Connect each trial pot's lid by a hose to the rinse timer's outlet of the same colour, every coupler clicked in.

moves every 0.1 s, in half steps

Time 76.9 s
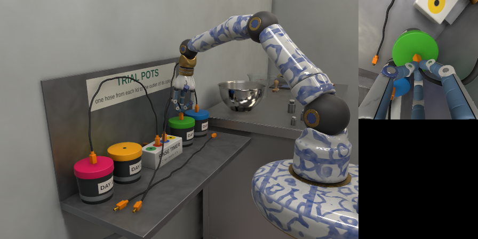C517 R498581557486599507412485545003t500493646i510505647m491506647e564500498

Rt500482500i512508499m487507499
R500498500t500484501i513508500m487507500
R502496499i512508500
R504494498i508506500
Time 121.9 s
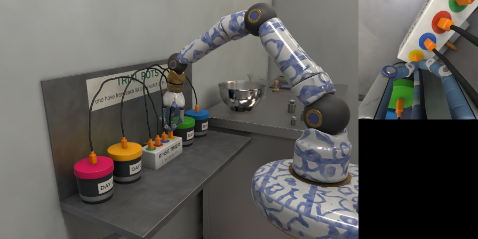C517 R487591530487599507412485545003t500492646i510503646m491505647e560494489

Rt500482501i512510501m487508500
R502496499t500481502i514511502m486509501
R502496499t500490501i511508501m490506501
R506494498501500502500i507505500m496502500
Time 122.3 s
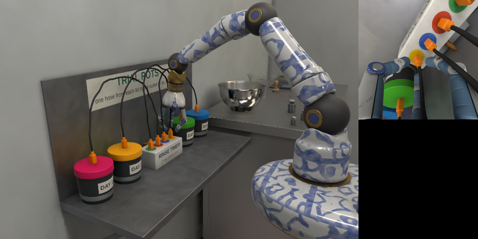C517 R487591530486599507412485545036t500473647i522513647m478513647e560494489

R514492492503500507500t500501500i504503500
R528488484508500514500t500501500
R548478474510500520500i501500500
R566470465512500523500t500495500i505502500m495503500
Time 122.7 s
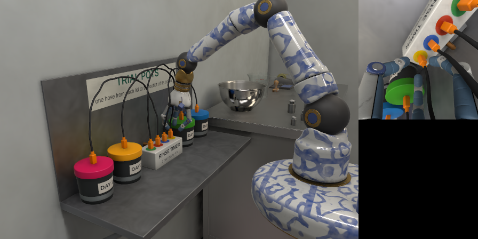C517 R492588527478597512414475544039t500474647i525517647m477513646e568487483

R580460457513498527500t500489500i511504499m490506500
R585456455513498527500t500485500i517507499m487508500
R582456458512500525500t500488500i512506499m489506500
R569462463512500523500i504502500
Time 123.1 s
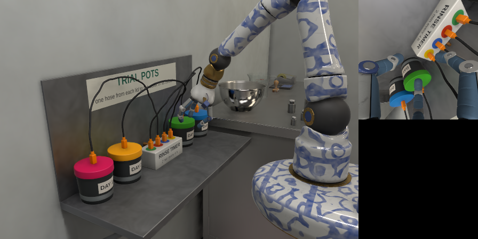C517 R509579519459589521421454540068t500459647i539522646m466520647e586475465

R552472473510500520500i498499501
R539482480508500519500
R529488486507498517500
R520488492508498514500i499500500
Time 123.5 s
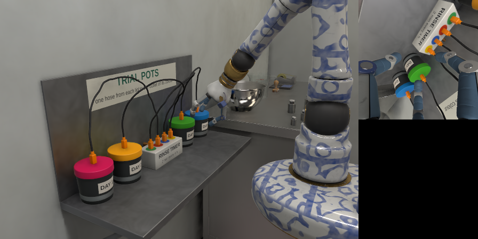C517 R517575514447581527428441537070t500457647i538521647m463521646e588472447

R511490495505500513500
R504494498503500507500
R501498502
hold
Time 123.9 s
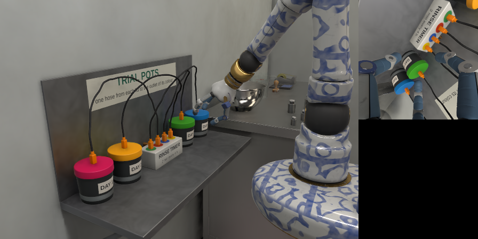C517 R519573514443577529432436535070t500457647i537522647m463521646e586472443

hold
hold
hold
hold
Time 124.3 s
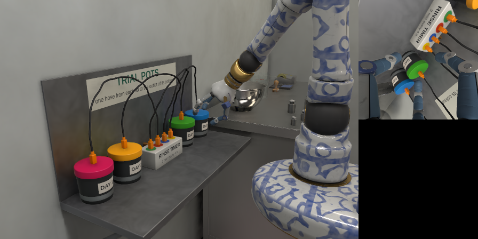C517 R519573514443577529432436535070t500457647i537522647m463521646e586472443

hold
hold
hold
hold
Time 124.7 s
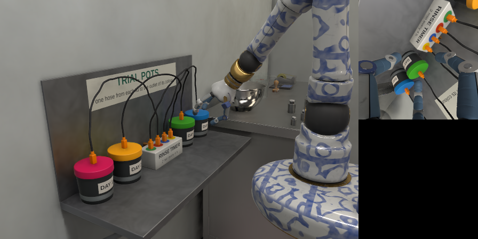C517 R519573514443577529432436535070t500457647i537522647m463521646e586472443

done
